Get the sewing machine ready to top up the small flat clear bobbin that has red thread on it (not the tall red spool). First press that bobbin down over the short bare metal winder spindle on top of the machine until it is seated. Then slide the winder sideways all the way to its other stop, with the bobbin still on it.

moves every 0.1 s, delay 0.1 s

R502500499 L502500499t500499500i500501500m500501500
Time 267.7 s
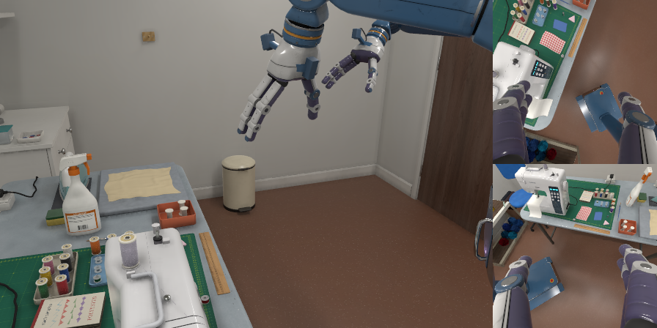C521 R569550528445573458443504582126t500425646i512574647m488574647e671517504 L514546421485594530583495556126t500575645i512426647m488426647e598511368

L500503501t500488500i500512500m500512500
L497511505500499501500i500512500m500512500
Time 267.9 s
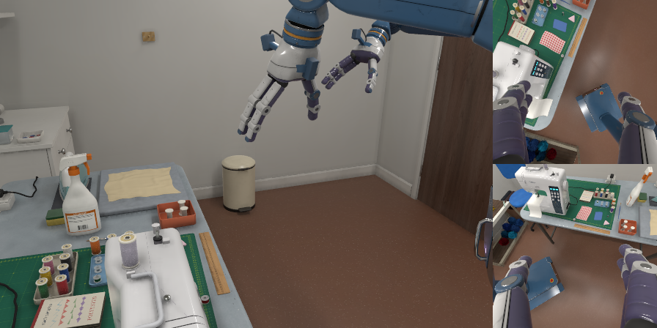C521 R569550528445573458443504582126t500425646i512574647m488574647e671517503 L514546421485594530583495556126t500574646i512427647m488427647e598511368

L493520509499499502500t500489500i500511500m500511500
L490527513499498502500t500493499i500511499m500511499
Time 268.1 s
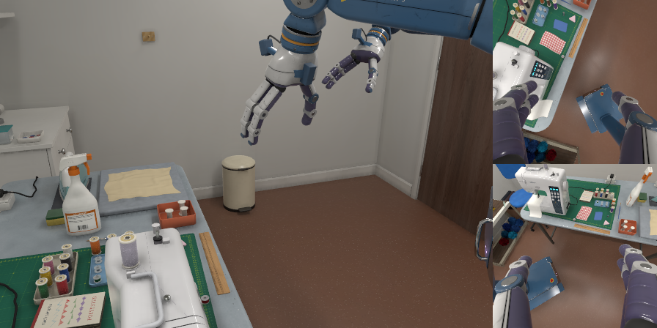C521 R569550528445573458443504582126t500425646i512574647m488574647e671517503 L513549423485594529582496557110t500564646i512437647m488437647e597511369

L487533516499498502500t500494500i500511500m500511500
L485538518499498503500t500494500i500511500m500511500
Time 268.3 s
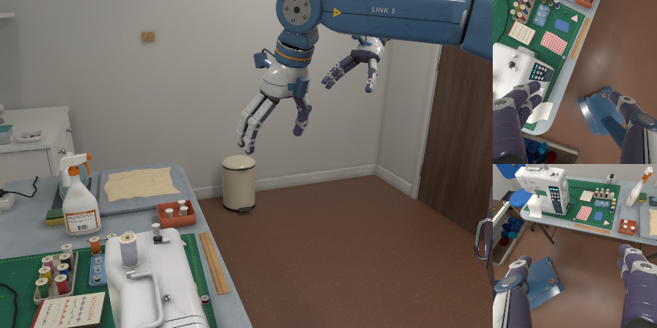C521 R569550528445573458443504582126t500425646i512574647m488574647e671517503 L510556426483594528582498558100t500560646i512443647m488443647e596512371

L483542520499498503500t500494500i500512500m500512500
L483544521499498503500t500493500i500512500m500512500
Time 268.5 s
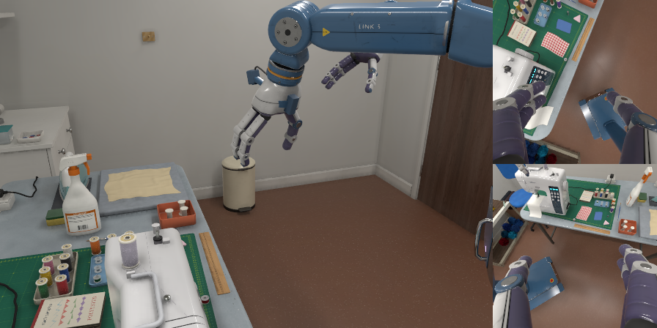C521 R569550528445573458443504582126t500425646i512574647m488574647e671517503 L506564430481594527581500559090t500557646i512450647m488450647e594513374

L483544521499498503500t500492500i500512500m500512500
L482544521499498503500t500491500i500512500m500512500
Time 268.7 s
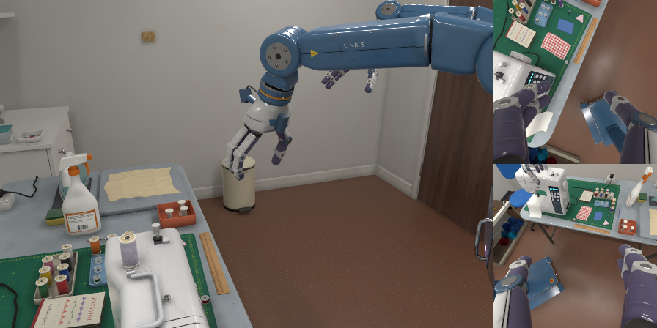C521 R569550528445573458443504582126t500425646i512574647m488574647e671517503 L502574435479594525580502560078t500553646i512457647m488457647e591514379

L482544521499498503500t500491500i500512500m500512500
L483543520499498503500t500491500i500506500m500506500
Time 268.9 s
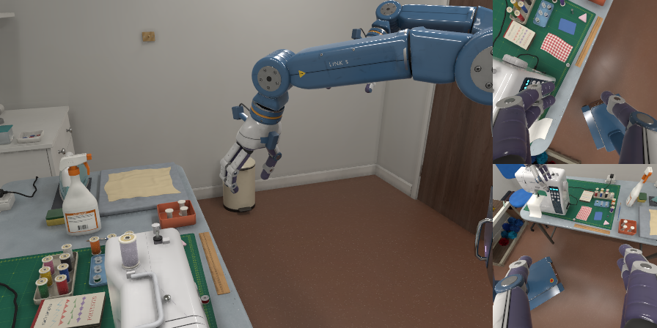C521 R569550528445573458443504582126t500425646i512574647m488574647e671517503 L497583440477594524579504561066t500547646i512464647m488464647e587517384

L484544519499498503500t500491500i500505500m500505500
L484544519500498503500t500489500i500504500m500504500
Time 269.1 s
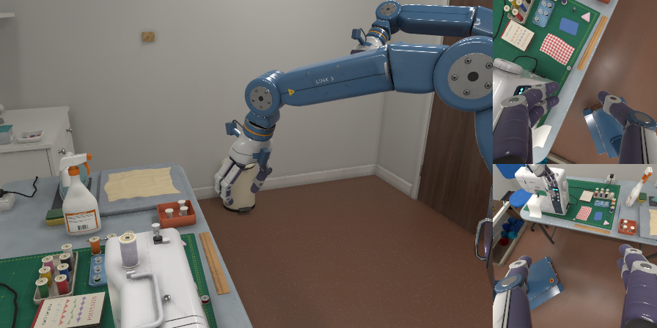C521 R569550528445573458443504582126t500425646i512574647m488574647e671517503 L493593444475594522578506562056t500542646i512468647m488468647e583520389

L483546518500498503500t500489500
L483545516500499503500t500494499i500506499m500506499
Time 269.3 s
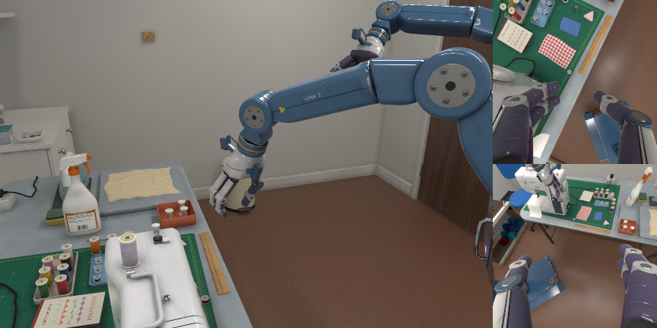C521 R569550528445573458443504582126t500425646i512574647m488574647e671517503 L490602448473594522577507563048t500535646i512471647m488471647e579524394

L484546515499499503500t500495500i500501500m500501500
L484547514t500493498i500505499m500505499
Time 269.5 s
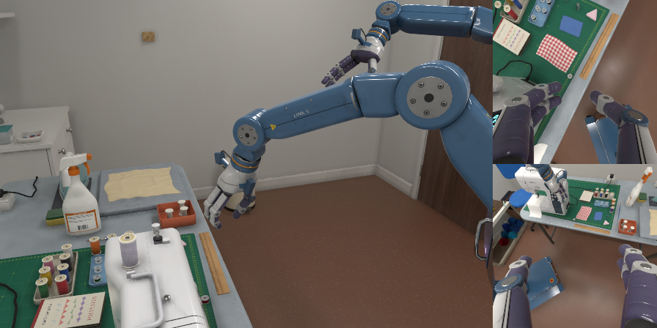C521 R569550528445573458443504582126t500425646i512574647m488574647e671517503 L485612452472594521577509564041t500531645i512473646m488473646e574529398

L484547512500499502500t500498500i500498500m500498500
L485548509500498502500
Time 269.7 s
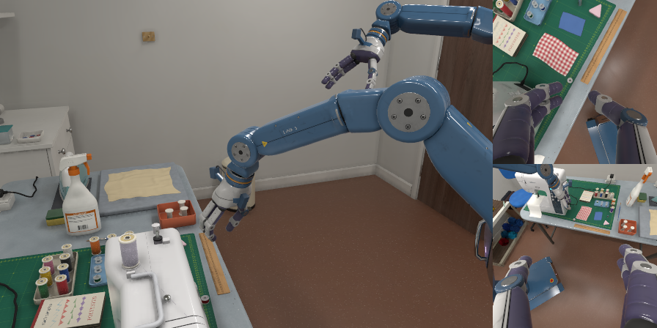C521 R569550528445573458443504582126t500425646i512574647m488574647e671517503 L482622455471594520576510564036t500527645i512475646m488475646e570535402

L487548506t500502501
L488547502500499502500
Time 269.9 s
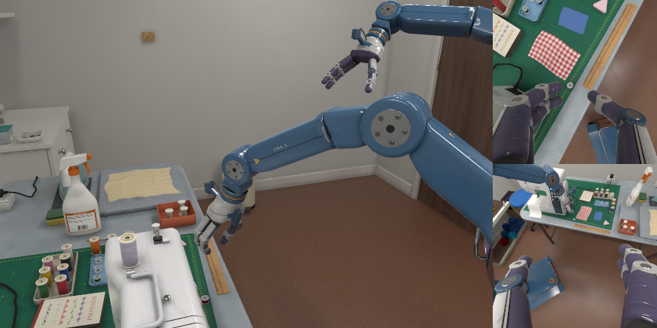C521 R569550528445573458443504582126t500425646i512574647m488574647e671517503 L478633457470593519575511565038t500528645i512473646m488473646e565542405

L489544498
L492537495
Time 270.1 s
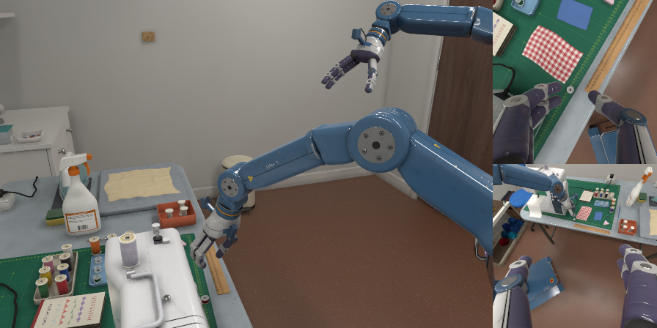C521 R569550528445573458443504582126t500425646i512574647m488574647e671517503 L475643457469593518574512566040t500529646i512472646m488472646e561549407

L495530493
L498522492
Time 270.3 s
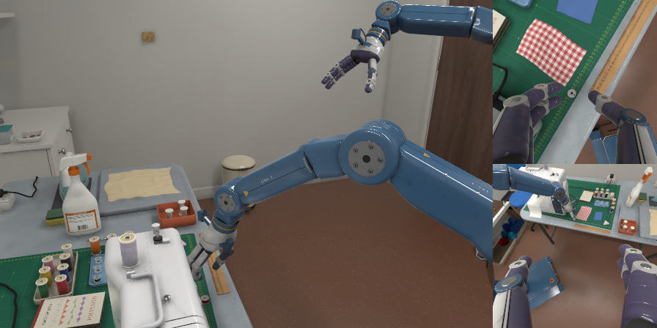C521 R569550528445573458443504582126t500425646i512574647m488574647e671517503 L473651456469593518574512566040t500529646i512472646m488472646e557555407

L499512494
L501504497
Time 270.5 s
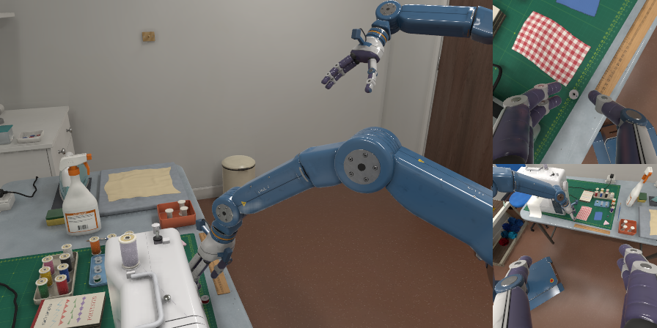C521 R569550528445573458443504582126t500425646i512574647m488574647e671517503 L472655455469593519574512566040t500529646i512472646m488472646e555558407

hold
hold
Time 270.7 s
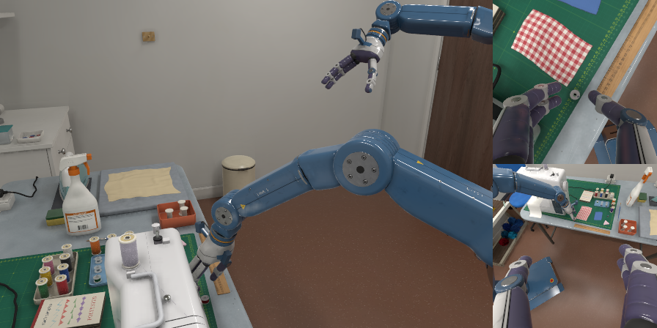C521 R569550528445573458443504582126t500425646i512574647m488574647e671517503 L472656455468593519574512566040t500529646i512472646m488472646e555559407

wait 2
L504498498
hold
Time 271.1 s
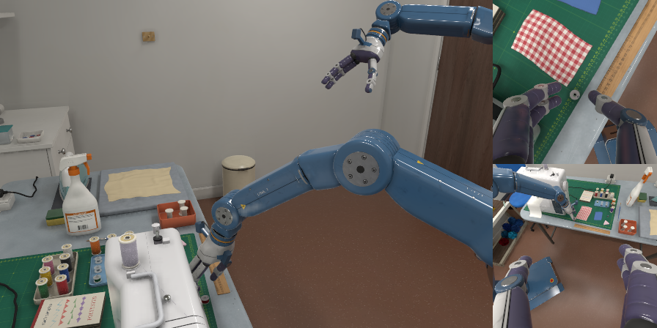C521 R569550528445573458443504582126t500425646i512574647m488574647e671517503 L472656455468593519574512566040t500529646i512472646m488472646e555559407

hold
L503498499
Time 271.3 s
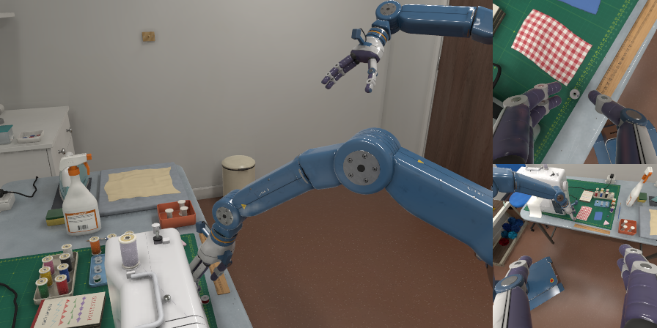C521 R569550528445573458443504582126t500425646i512574647m488574647e671517503 L472655454468593519574512566040t500529646i512472646m488472646e555558407

hold
Lt500499500i500501500m500501500
L502502498t500496500i500504500m500504500
L501507498t500499500i500501500m500501500
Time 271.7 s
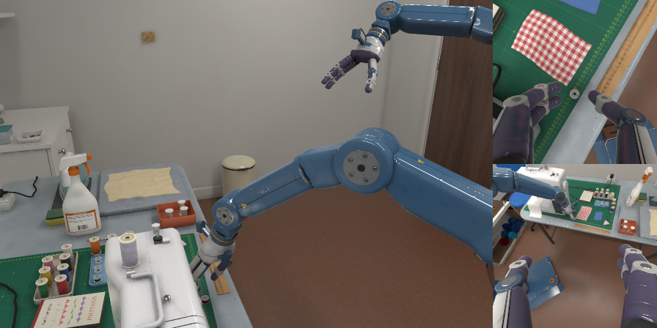C521 R569550528445573458443504582126t500425646i512574647m488574647e671517503 L472655454468593519574512566040t500529646i512472646m488472646e555558407

L500512497t500496499i500502500m500502500
L500514497t500499500i500499500m500499500
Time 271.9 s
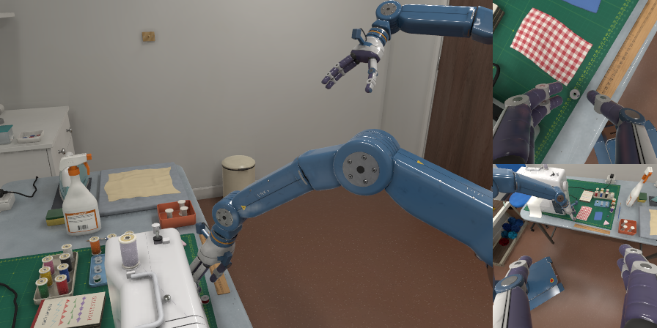C521 R569550528445573458443504582126t500425646i512574647m488574647e671517503 L472657454468593519574512566035t500527646i512474646m488474646e555559407

L501514497t500496499i500502500m500502500
L502513498t500495499i500504500m500504500
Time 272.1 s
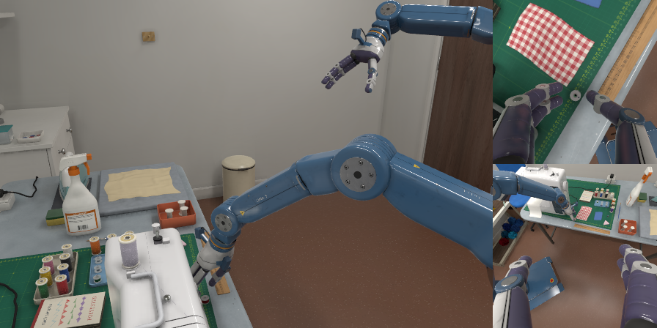C521 R569550528445573458443504582126t500425646i512574647m488574647e671517503 L471660454468593519574512566034t500525645i512474646m488474646e554562407

L502510499501501501500
L503508499t500499500i500501500m500501500
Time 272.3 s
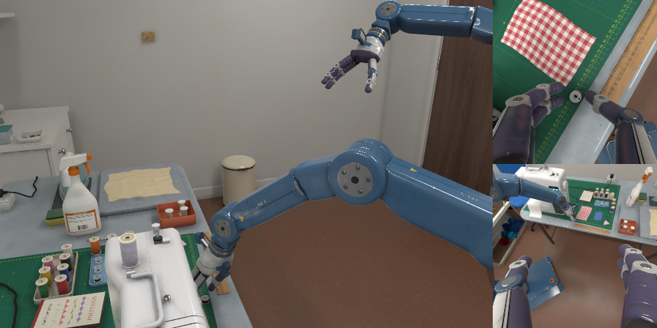C521 R569550528445573458443504582126t500425646i512574647m488574647e671517503 L471663454468593519574512566030t500523645i512475646m488475646e553564407

L503504498t500503501
hold
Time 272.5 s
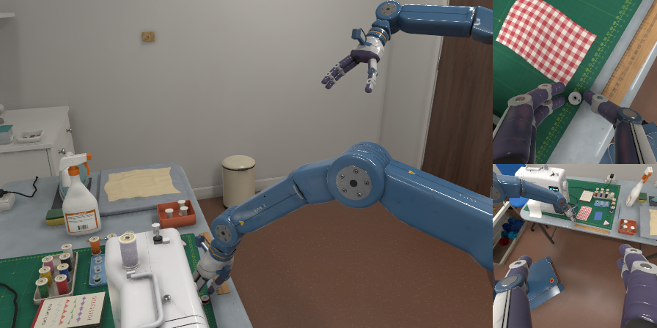C521 R569550528445573458443504582126t500425646i512574647m488574647e671517503 L471666454468593519575512565027t500521644i512477646m488477646e552565407

L503499499
Lt500496500i500504500m500504500
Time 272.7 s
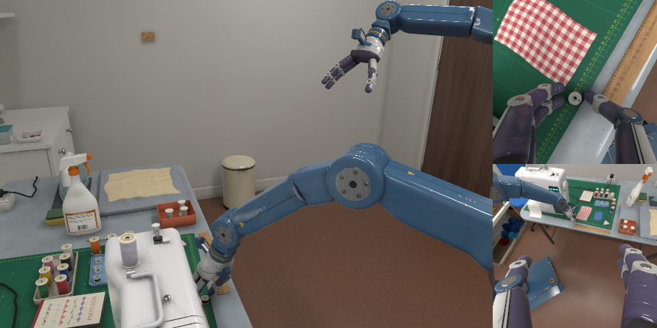C521 R569550528445573458443504582126t500425646i512574647m488574647e671517503 L471666454468593519575512565030t500524645i512477646m488477646e552565407

hold
Li500504500m500504500
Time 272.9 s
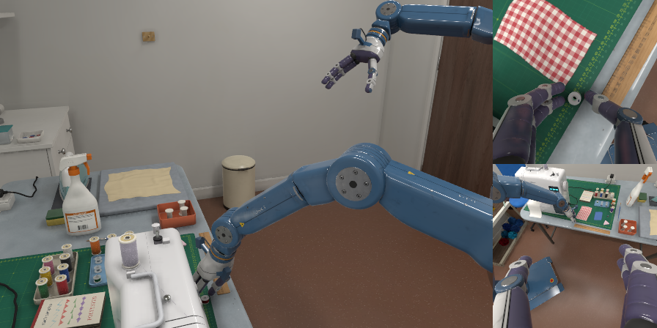C521 R569550528445573458443504582126t500425646i512574647m488574647e671517503 L471666454468593519575512565027t500522645i512478646m488478646e552565407

Lt500496500i500504500m500504500
Lt500496500i500504500m500504500
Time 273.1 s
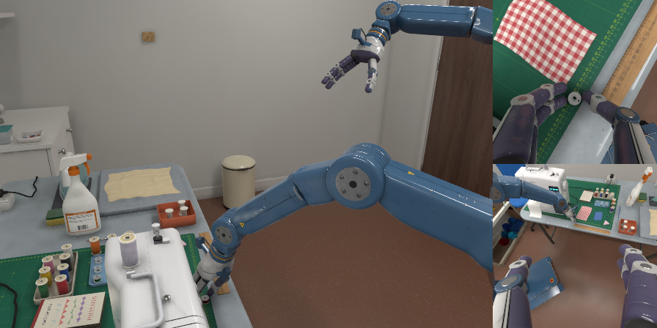C521 R569550528445573458443504582126t500425646i512574647m488574647e671517503 L471666454468593519575512565022t500520645i512481646m488481646e552565407

Lt500496500i500504500m500504500
Lt500496500i500504500m500504500
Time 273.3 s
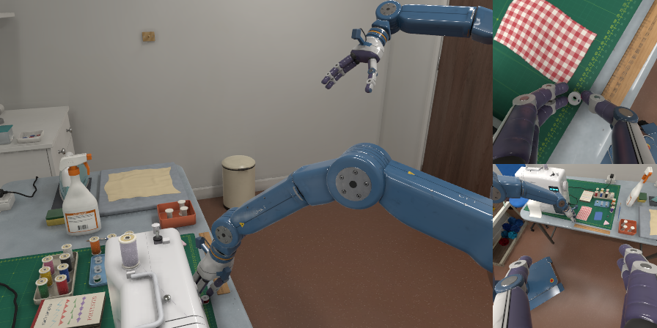C521 R569550528445573458443504582126t500425646i512574647m488574647e671517503 L471666454468593519575512565017t500517645i512483646m488483646e552565407

Lt500501500i500504500m500499500
Li500504500m500499500
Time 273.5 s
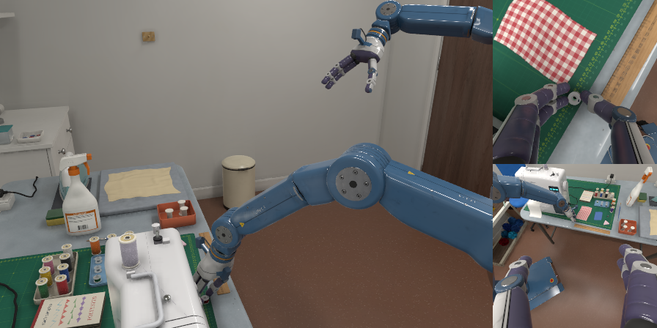C521 R569550528445573458443504582126t500425646i512574647m488574647e671517503 L471666454468593519575512565015t500516645i512485646m488483647e552565407

Li500504500
Li500504500
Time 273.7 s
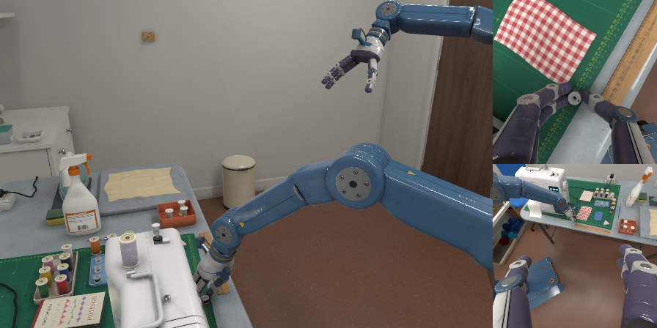C521 R569550528445573458443504582126t500425646i512574647m488574647e671517503 L471666454468593519575512565015t500517645i512487646m488482647e552565407

Li500504500
Li500504500
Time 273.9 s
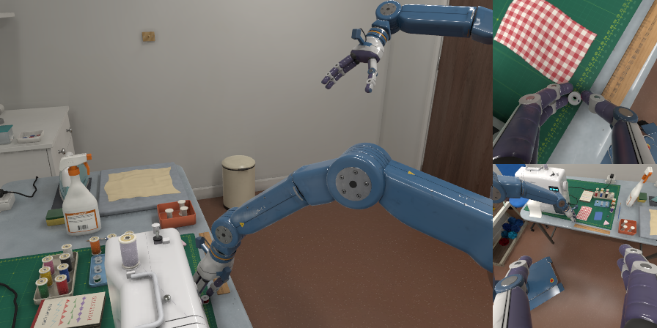C521 R569550528445573458443504582126t500425646i512574647m488574647e671517503 L471666454468593519575512565015t500518645i512490646m488482647e552565407

Li500504500
Li500504500
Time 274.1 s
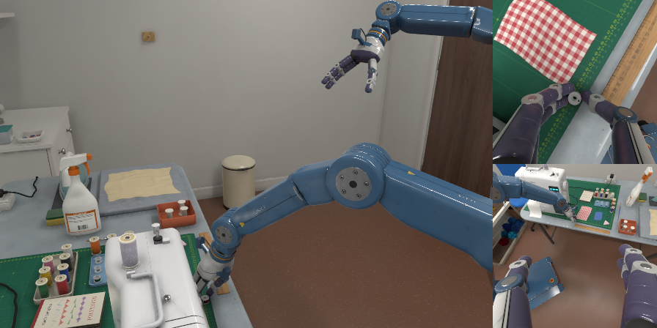C521 R569550528445573458443504582126t500425646i512574647m488574647e671517503 L471666454468593519575512565013t500518645i512492646m488482647e552565407

Lt500498499i500501499m500502499
Lt500494498i500502498m500505498
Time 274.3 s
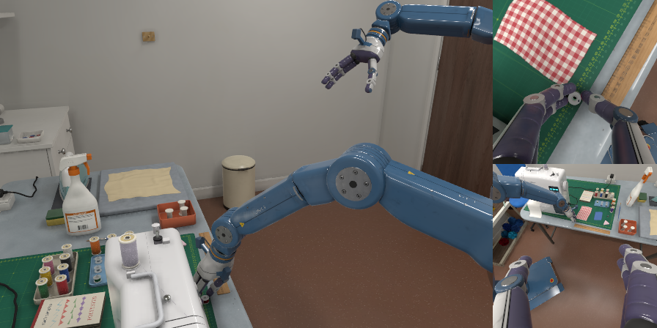C521 R569550528445573458443504582126t500425646i512574647m488574647e671517503 L471666454468593519575512565012t500518645i512494646m488482647e552565407

Lt500496500i500502500m500505500
Lt500501501i500499501m500500501
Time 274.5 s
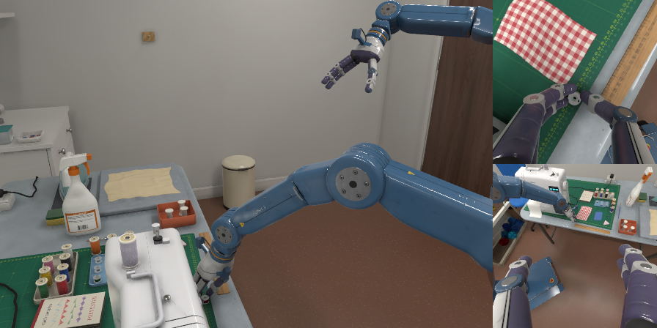C521 R569550528445573458443504582126t500425646i512574647m488574647e671517503 L471666454468593519575512565009t500516644i512495645m488483646e552565407

Lt500499499i500501500m500503499
Lt500497498i500502499
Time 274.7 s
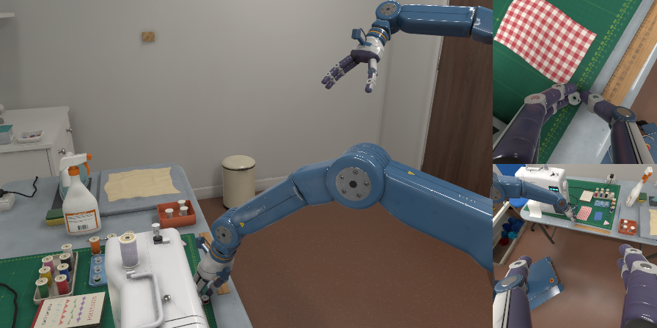C521 R569550528445573458443504582126t500425646i512574647m488574647e671517503 L471666454468593519575512565010t500516645i512495646m488483647e552565407

Lt500495498i500504499m500505498
hold
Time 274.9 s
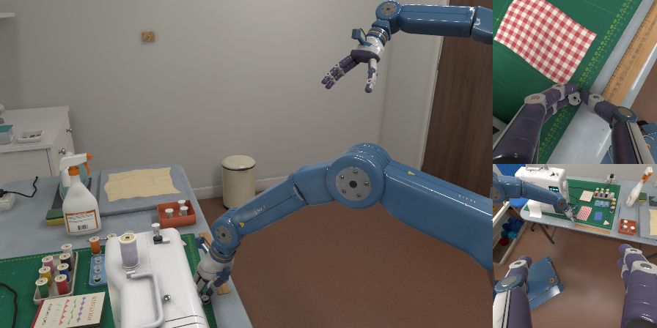C521 R569550528445573458443504582126t500425646i512574647m488574647e671517503 L471666454468593519575512565009t500516644i512496645m488484646e552565407

hold
hold
L503493499
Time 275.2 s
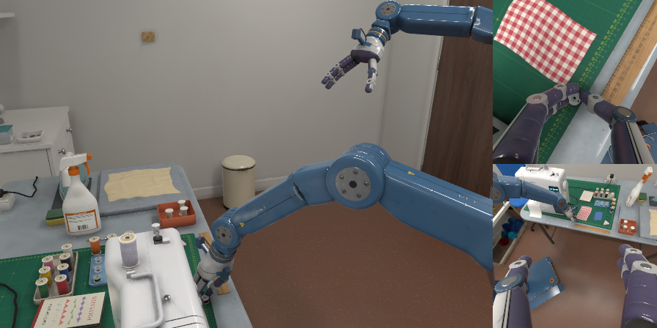C521 R569550528445573458443504582126t500425646i512574647m488574647e671517503 L471666454468593519575512565007t500515644i512498645m488484646e552565407

L503488499
L502482499
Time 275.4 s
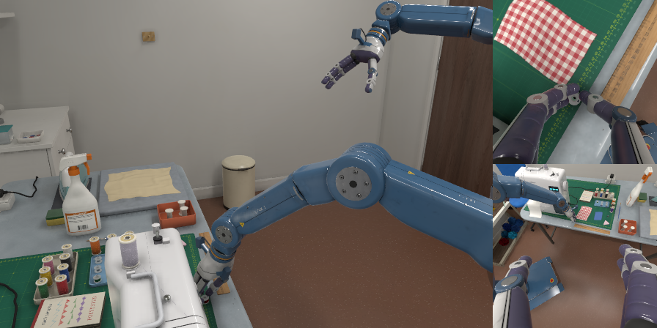C521 R569550528445573458443504582126t500425646i512574647m488574647e671517503 L471665454468593519575512565007t500515644i512499645m488484646e553564407

L503478498
L503478498
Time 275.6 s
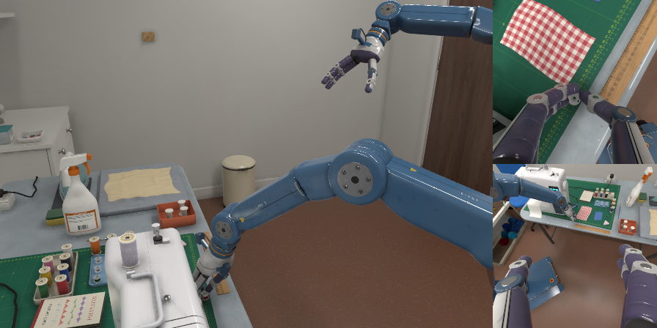C521 R569550528445573458443504582126t500425646i512574647m488574647e671517503 L471662454468593520575512565007t500515644i512499645m488484646e553563407

L503481499
L502488499
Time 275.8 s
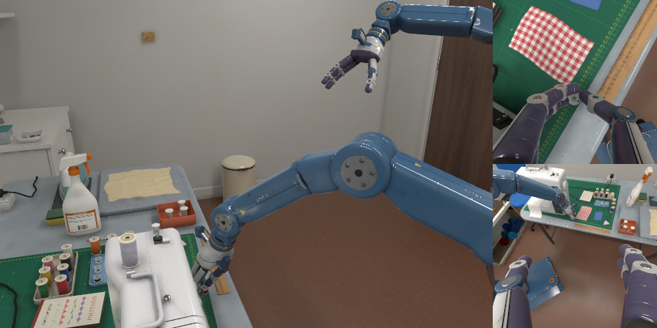C521 R569550528445573458443504582126t500425646i512574647m488574647e671517503 L471657454468593520575512565007t500515644i512499645m488484646e554560406

hold
hold
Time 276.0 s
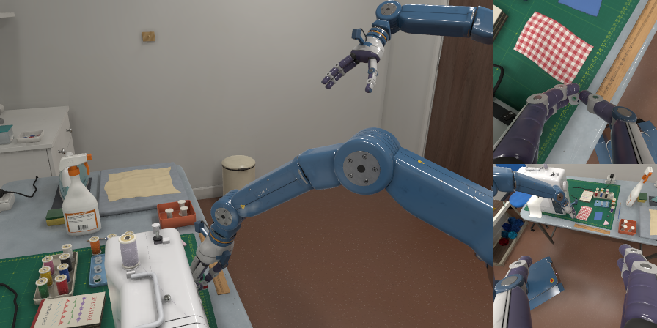C521 R569550528445573458443504582126t500425646i512574647m488574647e671517503 L471655454468593520575512565007t500515644i512499645m488484646e555558406

hold
L503490499
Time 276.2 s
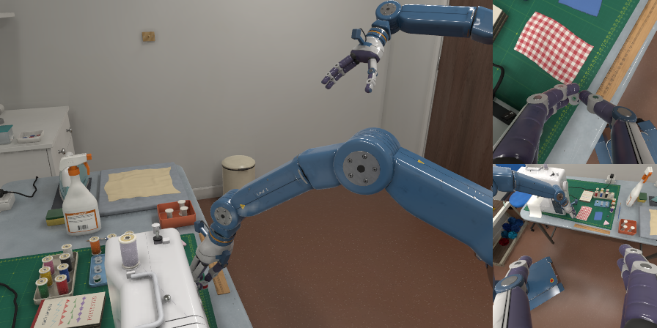C521 R569550528445573458443504582126t500425646i512574647m488574647e671517503 L471655454468593519575512565007t500515644i512499645m488484646e555558406

L503480499
L503469499
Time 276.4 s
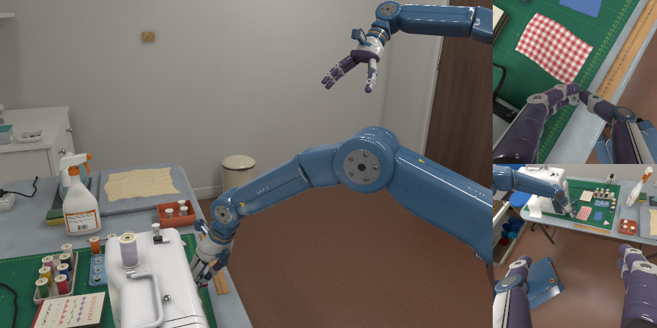C521 R569550528445573458443504582126t500425646i512574647m488574647e671517503 L471652454468593520575512565007t500515644i512499645m488484646e555557406

L503464498
L503455499
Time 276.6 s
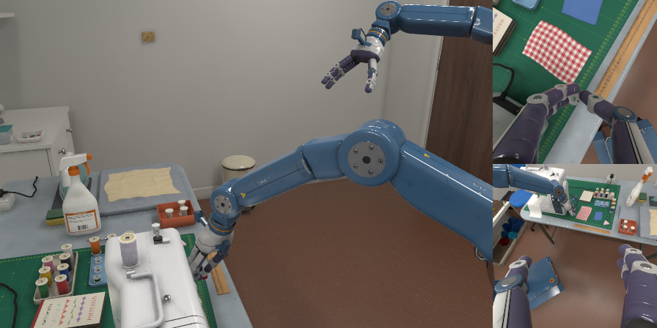C521 R569550528445573458443504582126t500425646i512574647m488574647e671517503 L471646454468593520575512565007t500515644i512499645m488484646e556554405

L503451499
L503446499
